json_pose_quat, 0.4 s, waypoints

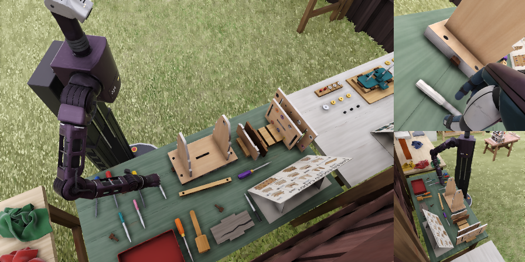R 279 -252 51, 2 2 -100, 81 59 3, 15, tips 13 20 104, 13 59 105, 6 36 62, -8 34 55, -18 33 50. Base. Camera 540 -626 1300, -6 49 -87, 99 14 1
{"arm": {"position": [0.279, -0.252, 0.051], "rotation": [0.005, 0.453, 0.891, 0.013], "gripper": 0.015, "thumb": [0.013, 0.020, 0.104], "index": [0.013, 0.059, 0.105], "middle": [0.006, 0.036, 0.062], "ring": [-0.008, 0.034, 0.055], "little": [-0.018, 0.033, 0.050]}, "base": [0.000, 0.000, 0.000]}

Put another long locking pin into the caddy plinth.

{"arm": {"position": [0.289, -0.230, 0.020], "rotation": [0.005, 0.457, 0.889, 0.014], "index": [0.013, 0.058, 0.105], "little": [-0.017, 0.033, 0.050]}}
